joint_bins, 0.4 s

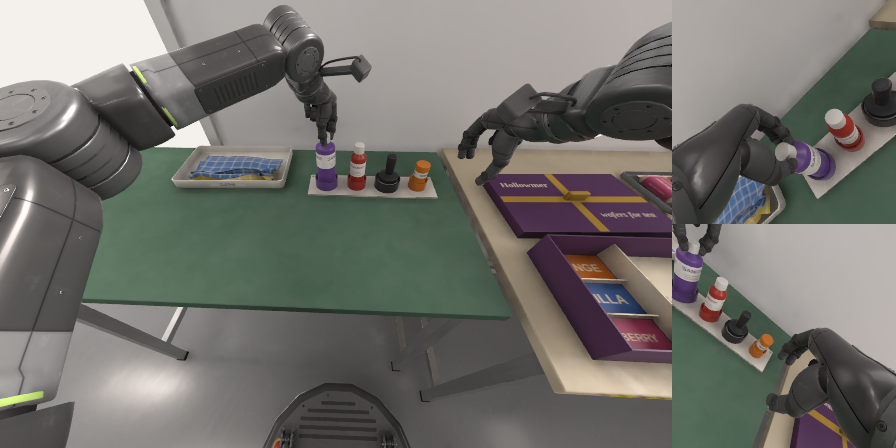R joints 126 63 -94 119 -106 71 -127, 514 -243 1033, 18 2 -98, 98 10 18, 51, tips 15 14 125, 24 79 125, 7 79 125, -10 40 66, -22 39 59. L joints 114 16 -92 66 78 -69 41, 669 43 1004, 1 1 -100, -98 21 -1, 17, tips 15 -30 124, 24 -61 125, 7 -63 125, -10 -43 56, -22 -42 51. Torso joints 193. Base. Camera 152 1 1274, 66 2 -75, 3 -100 -1

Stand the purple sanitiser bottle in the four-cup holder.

128 128 128 128 128 128 128 133 128 128 128 128 128 128 128 128 128 128 128 128 128 128 128 127 129 128 130 127 129 129 7 127 133 130 129 125 129 128 126 129 128 128 128 128 128 128 128 128 128 128
